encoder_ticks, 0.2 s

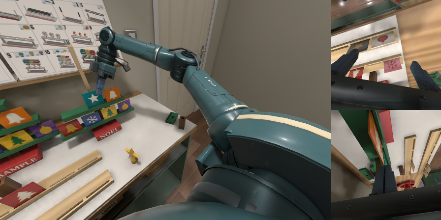R joints 104 30 -89 56 122 -89 -59, 589 -148 229, 0 50 -86, -100 1 1, 1. L joints 73 84 -54 136 91 -95 21, 342 314 145, 25 -1 -97, 49 86 12, 110. Torso joints 296. Base. Head -44 36. Camera 92 -61 440, 58 -56 -59, -69 -72 0
3229,2390,1037,2689,3438,1040,1373,1,2874,3004,1435,3597,3086,970,2286,110,296,0,0,2048,1549,2459

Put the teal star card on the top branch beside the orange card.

3225,2393,1038,2694,3436,1044,1373,0,2874,3004,1435,3597,3086,969,2286,110,296,0,0,2048,1549,2459
